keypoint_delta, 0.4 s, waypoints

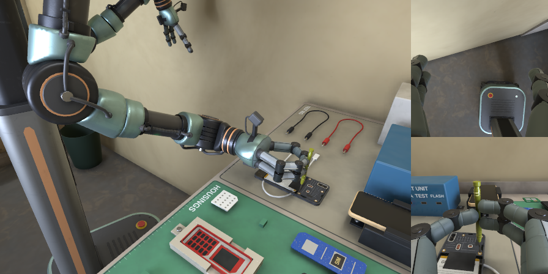R 200 318 425, 84 1 -55, -55 -2 -84, 0, tips 0 -10 130, 12 6 131, -12 7 131. L -97 238 1098, 31 93 20, 54 0 -84, 126, tips 0 75 145, 12 -74 147, -12 -74 147. Base. Camera 398, 0 51 86, 100 0 0

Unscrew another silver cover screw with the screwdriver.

R485502466524501573536501568t500516491i500482485m500480482 L500500500 B500500500
